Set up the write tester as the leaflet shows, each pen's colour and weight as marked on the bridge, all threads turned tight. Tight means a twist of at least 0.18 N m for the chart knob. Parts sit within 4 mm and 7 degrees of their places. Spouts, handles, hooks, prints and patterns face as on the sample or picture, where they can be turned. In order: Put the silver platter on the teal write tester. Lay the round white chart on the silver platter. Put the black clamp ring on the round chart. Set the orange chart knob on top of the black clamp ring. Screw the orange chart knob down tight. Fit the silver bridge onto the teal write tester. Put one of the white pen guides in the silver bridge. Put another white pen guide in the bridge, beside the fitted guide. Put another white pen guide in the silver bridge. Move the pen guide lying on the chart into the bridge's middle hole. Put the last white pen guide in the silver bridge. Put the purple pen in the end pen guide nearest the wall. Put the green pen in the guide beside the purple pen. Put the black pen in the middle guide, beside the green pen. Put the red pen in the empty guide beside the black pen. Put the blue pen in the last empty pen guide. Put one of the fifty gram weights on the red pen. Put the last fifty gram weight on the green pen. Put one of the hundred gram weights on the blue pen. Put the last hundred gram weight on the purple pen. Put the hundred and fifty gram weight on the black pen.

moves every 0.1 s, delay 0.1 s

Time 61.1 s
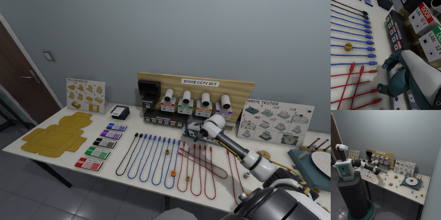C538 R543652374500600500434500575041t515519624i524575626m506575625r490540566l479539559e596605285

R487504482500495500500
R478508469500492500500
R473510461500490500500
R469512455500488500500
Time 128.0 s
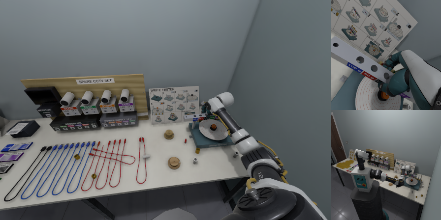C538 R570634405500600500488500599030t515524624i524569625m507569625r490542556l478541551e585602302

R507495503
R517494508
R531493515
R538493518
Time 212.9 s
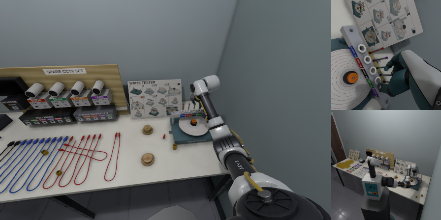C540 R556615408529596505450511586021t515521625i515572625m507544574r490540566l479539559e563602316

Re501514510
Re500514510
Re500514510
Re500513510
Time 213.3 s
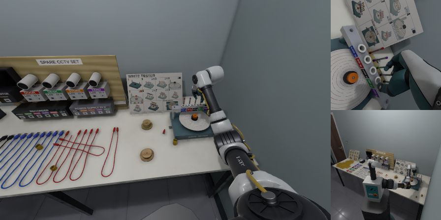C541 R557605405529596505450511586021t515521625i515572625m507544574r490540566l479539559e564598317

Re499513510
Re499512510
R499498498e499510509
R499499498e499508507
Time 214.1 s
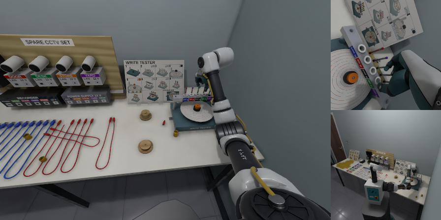C543 R559592401529596505450511586021t515521625i515572625m507544574r490540566l479539559e566591317

hold
hold
hold
hold
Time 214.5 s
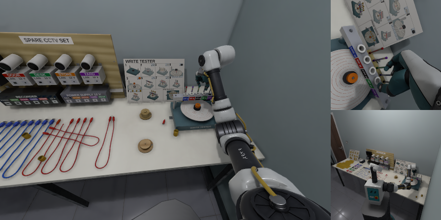C543 R560591400529596505450511586021t515521625i515572625m507544574r490540566l479539559e566591318

hold
B499496504
B498488510
B496480517
B495472523
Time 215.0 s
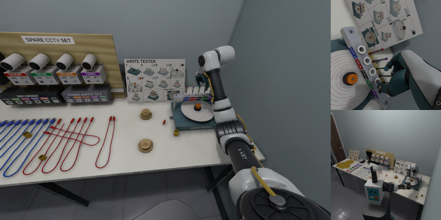C543 R560590401529596505450511586021t515521625i515572625m507544574r490540566l479539559e568591319

B493466529
B493461533
B492456537
B492454539
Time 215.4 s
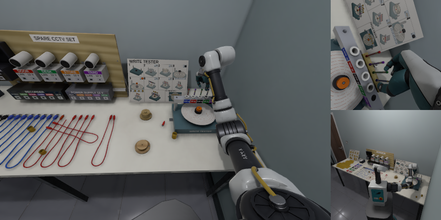C543 R560591401529596505450511586021t515521625i515572625m507544574r490540566l479539559e568591319

B492452541
B492451542
B492453540
B492456537
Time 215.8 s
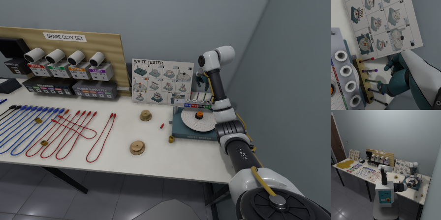C543 R560591401529596505450511586021t515521625i515572625m507544574r490540566l479539559e567591319

B493460534
B494466529
B495472524
B496479518
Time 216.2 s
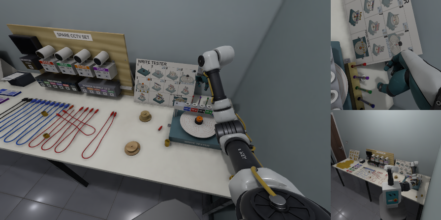C543 R559591400529596505450511586021t515521625i515572625m507544574r490540566l479539559e565591318

B497487511
hold
hold
hold
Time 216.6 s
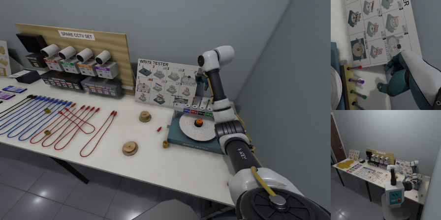C543 R559591400529596505450511586021t515521625i515572625m507544574r490540566l479539559e565591317

hold
hold
hold
hold
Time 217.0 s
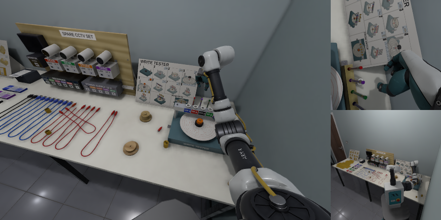C543 R560591400529596505450511586021t515521625i515572625m507544574r490540566l479539559e566591317

hold
R499498498
R501501498499497502500
R504505498498493504500
R508510498496489506500
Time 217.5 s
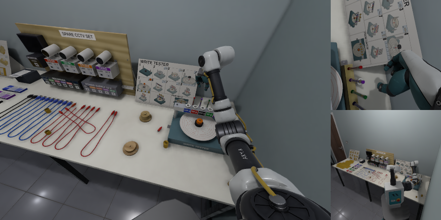C543 R560592400527596505448511585021t515521625i515572625m507544574r490540566l479539559e569590317

R510513498495486508500
R511515498494484510500
R510515498494484510500
R510516498494484510500
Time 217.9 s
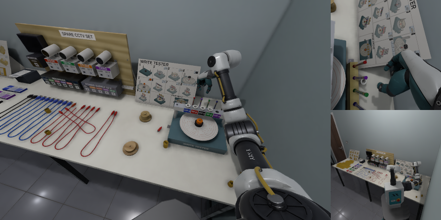C543 R563598400516599502432510573021t515521625i515572625m507544574r490540566l479539559e577587315

R510516498494483510500
R509516498494483510500
R507517498494484510500
R503522499495486509500
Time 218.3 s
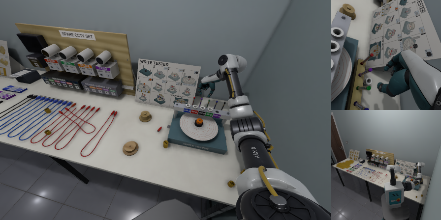C543 R567604400503600496417505555021t515521625i515572625m507544574r490540566l479539559e576582317

R501527499496488508500
R499533498498492505500
R499536497
R500532497
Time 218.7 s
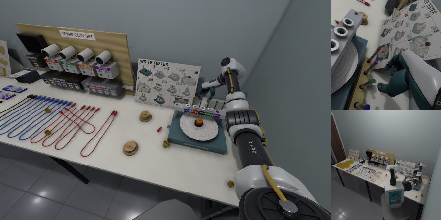C543 R567616400495599491410499543021t515521625i515572625m507544574r490540566l479539559e572579320

R500523497500500499500
R500511497
hold
R499498498
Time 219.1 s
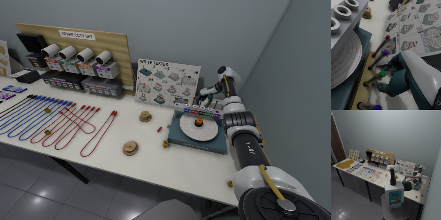C543 R567625400495599490409500543021t515521625i515572625m507544574r490540566l479539559e571581320

hold
hold
hold
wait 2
R499497496
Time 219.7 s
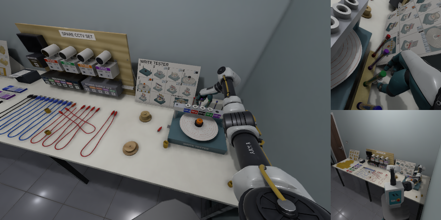C543 R567625400496599491410500543021t515521625i515572625m507544574r490540566l479539559e570581320

hold
hold
hold
R499505497t500501500
R499512497
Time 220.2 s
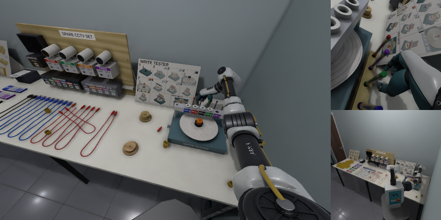C543 R567625399496599491410500543021t515521625i515572625m507544574r490540566l479539559e571581320

R499516497
R499512497
R499506497
hold
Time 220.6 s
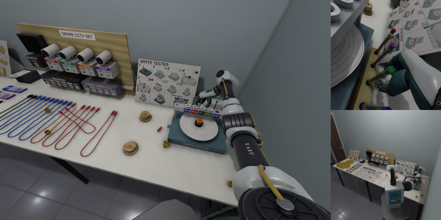C543 R567630399496599491410500543021t515522625i515572625m507544574r490540566l479539559e570582320

hold
Rt500506500i500495500
hold
Ri500495500
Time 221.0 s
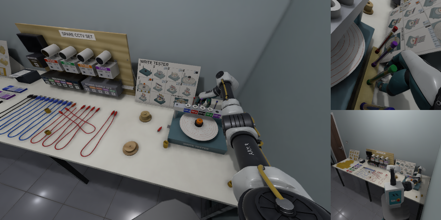C543 R567631399496599491410500543015t516526625i515568625m507544574r490540566l479539559e570583320

Rt500505500i500495500
Rt500505500i500495500
Rt500501500i500499500
Rt500505498i501495498m500500499r500500499
